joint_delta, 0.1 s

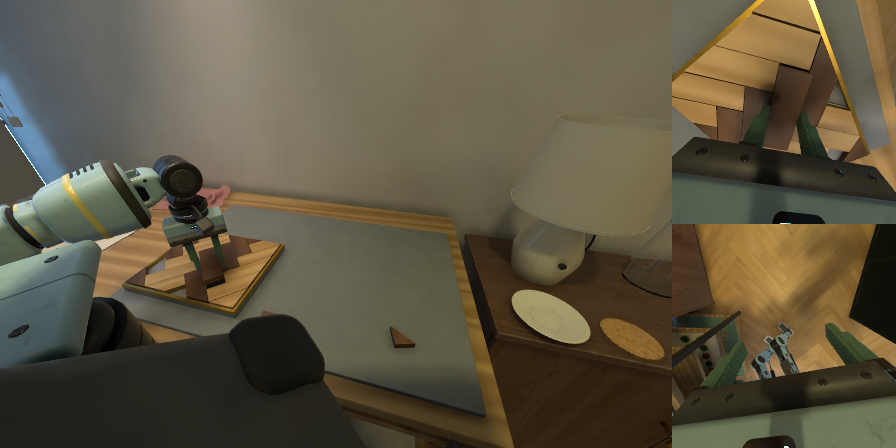R joints 142 96 -88 139 -73 108 -100, 286 -401 148, 1 -1 -100, -57 -82 0, 110. L joints 123 129 -87 119 91 -96 -104, 181 609 70, 1 0 -100, -100 8 -1, 38. Torso joints 383. Base. Head 55 32. Camera 174 73 447, 49 69 -53, 82 -57 0

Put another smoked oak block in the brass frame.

L497499493505494505503490 B500500500 E499500
